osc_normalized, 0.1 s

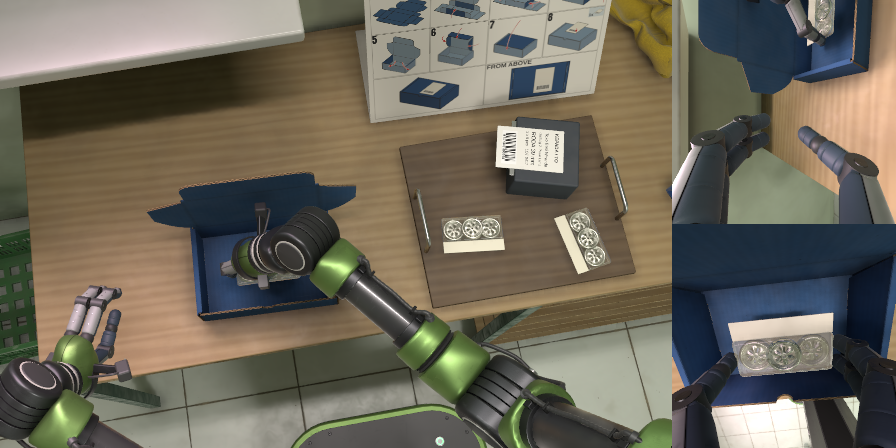R 482 163 77, 8 -1 -100, -5 -100 0, 100, tips 0 -59 146, 12 59 147, -12 59 146. L 435 394 201, 76 -34 -55, -55 8 -83, 30, tips 0 24 146, 12 -23 147, -12 -23 147. Base. Camera 184 95 1354, 27 -4 -96, -17 -98 0

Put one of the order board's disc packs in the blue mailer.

[0.000, -0.001, -0.070, 0.000, 0.000, 0.000, -0.36, 0.000, 0.000, 0.000, 0.000, 0.000, 0.000, 0.000, 0.000, 0.000, 0.000, 0.000, 0.000, 0.000, 0.000, 0.000, 0.52, 0.000, 0.000, 0.000, 0.000, 0.000, 0.000, 0.000, 0.000, 0.000, 0.000, 0.000, 0.000]
